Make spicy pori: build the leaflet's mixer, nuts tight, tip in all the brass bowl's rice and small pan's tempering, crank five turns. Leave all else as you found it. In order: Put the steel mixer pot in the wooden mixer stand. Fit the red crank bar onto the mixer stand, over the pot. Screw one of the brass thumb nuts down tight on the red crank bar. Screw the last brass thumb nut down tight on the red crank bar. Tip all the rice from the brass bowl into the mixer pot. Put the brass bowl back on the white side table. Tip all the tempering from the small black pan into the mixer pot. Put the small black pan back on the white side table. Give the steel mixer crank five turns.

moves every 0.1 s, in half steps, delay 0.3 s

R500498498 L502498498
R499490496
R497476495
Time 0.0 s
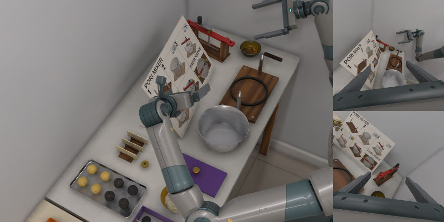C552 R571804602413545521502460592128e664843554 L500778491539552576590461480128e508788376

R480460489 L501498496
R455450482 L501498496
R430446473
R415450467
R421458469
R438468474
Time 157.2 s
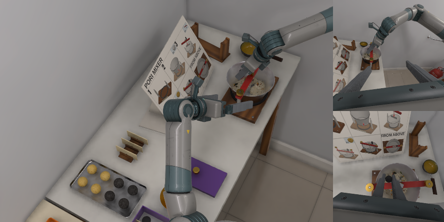C552 R552822546468591528565500576022e655735532 L536778477567552553574461445128e496788370

R580500583e565510510
R608500548e590504509
R618498511e605502506
R612496465e604500502
R600498427e586498498
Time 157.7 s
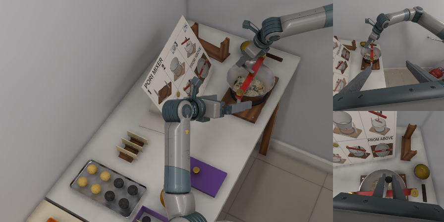C552 R557823564467590528565500576022e659738532 L535778477567552553574461445128e495788369

R564500395e552496497
R532502382e517492498
R492502386
R457502397
R423502420
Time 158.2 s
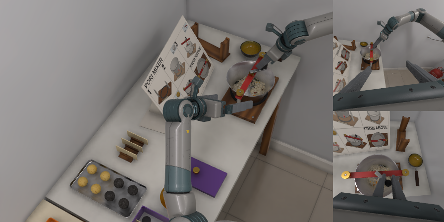C552 R575822556467590529565500576022e679737533 L536778477567552553574461445128e495788369

R397500447
R386498490
R387498531e391502491
R409502572
R440502597
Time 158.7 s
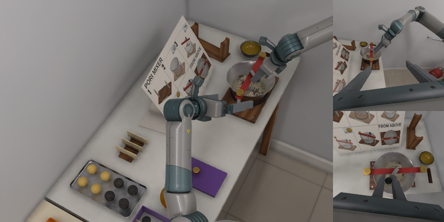C552 R565822540468591528565500576022e669736533 L537778477567552553574461445128e496788370

R484502609
R523502611
R563500596e549514509
R593498573e574508510
R613496535e599498507
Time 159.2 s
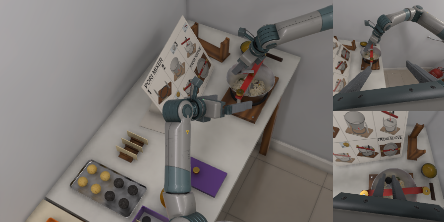C552 R550822554467591527565501576022e654737532 L536778477567552553574461445128e496788370

R619496497
R606498453
R588500415
R551502388
R518502381
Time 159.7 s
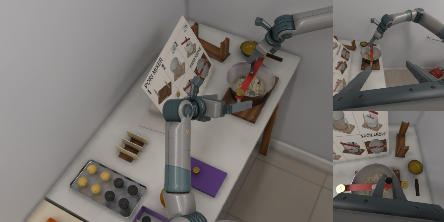C552 R568822566466590529566500576022e670738533 L536778477567552553574461445128e495788370

R477502389e457488501
R442502401
R411500430
R390498462
R384498506
